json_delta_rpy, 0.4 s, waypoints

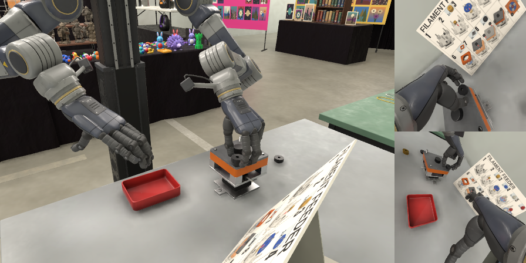R 439 -220 167, 0 0 -100, 73 68 0, 96, tips 15 -36 106, 21 130 107, 4 131 108, -13 131 105, -30 124 85. L 526 50 127, 0 0 -100, -100 0 0, 37, tips 15 -20 125, 24 -72 125, 6 -73 125, -10 -40 66, -21 -39 59. Base. Camera 955 -346 472, -75 49 -44, 55 84 0

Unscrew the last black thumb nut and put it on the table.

{"right": {"position": {"x": -0.2, "y": 0.1, "z": 0.0}, "thumb": {"thumb_x": 0.0, "thumb_y": -0.2, "thumb_z": -0.2}, "index": {"index_x": -0.1, "index_y": 0.4, "index_z": 0.1}, "middle": {"middle_x": 0.1, "middle_y": -0.3, "middle_z": 0.3}, "ring": {"ring_x": 0.1, "ring_y": 0.3, "ring_z": 0.0}, "little": {"little_x": -0.4, "little_y": 1.1, "little_z": -1.5}}, "left": {"position": {"x": 14.4, "y": -10.3, "z": 1.7}, "thumb": {"thumb_x": 0.3, "thumb_y": 0.0, "thumb_z": -0.1}, "middle": {"middle_x": 0.1, "middle_y": -0.3, "middle_z": -0.1}, "ring": {"ring_x": 0.0, "ring_y": 0.0, "ring_z": 0.2}, "little": {"little_x": 0.3, "little_y": 0.0, "little_z": 0.0}}, "base": {"forward": 0.0, "left": 0.2, "turn_left": 0.0}}
